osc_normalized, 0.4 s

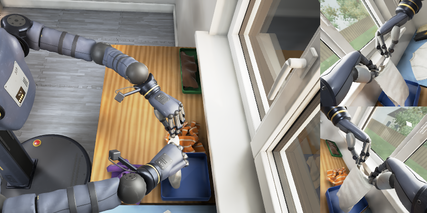R 663 -265 1042, 32 38 -87, 64 59 50, 0, tips 14 40 125, 22 50 126, 9 55 127, -12 47 122, -28 49 109. L 661 -178 1041, 32 -39 -86, -65 58 -50, 0, tips 16 -43 124, 22 -53 127, 9 -52 127, -12 -47 122, -27 -49 109. Base. Camera 577 -668 1846, 4 59 -80, 100 0 5

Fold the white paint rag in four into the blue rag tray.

[0.000, 0.000, 0.000, 0.000, 0.000, 0.000, 1.00, 0.000, 0.000, 0.000, 0.000, 0.000, 0.000, 0.000, 0.000, 0.000, 0.000, 0.000, 0.000, 0.000, 0.000, 0.000, 0.000, 0.000, 0.000, 0.000, 0.000, 0.000, 1.00, 0.000, 0.000, 0.000, 0.000, 0.000, 0.000, 0.000, 0.000, 0.000, 0.000, 0.000, 0.000, 0.000, 0.000, 0.000, 0.000, 0.000, 0.000]
